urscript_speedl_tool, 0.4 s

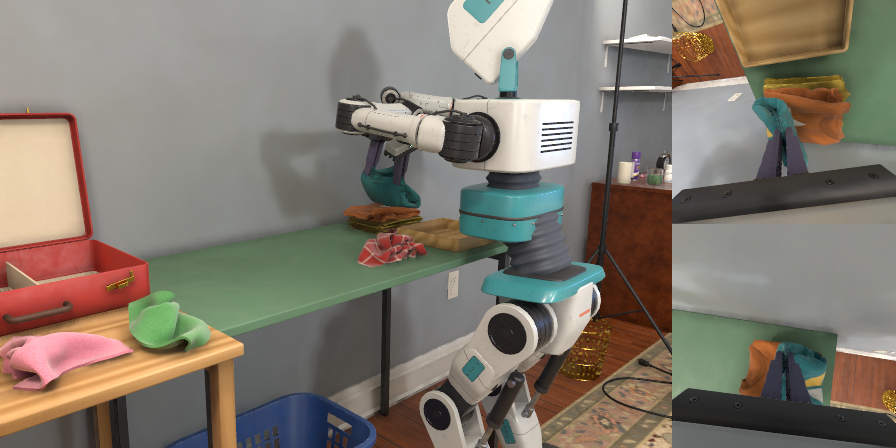R 114 233 2003, -24 96 16, 72 7 69, 7. L 205 250 1917, -5 84 54, -74 33 -58, 8. Base. Camera 421, 0 20 98, 100 0 0

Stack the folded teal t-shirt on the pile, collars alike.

speedl(in_tool([-0.012, -0.055, 0.039, -0.02, -0.02, 0.00]), a=5) # right
rq_move(243) # right
speedl(in_tool([0.009, 0.054, 0.007, 0.04, -0.04, 0.01]), a=5) # left
rq_move(244) # left
set_base([0.000, 0.000, 0.000])
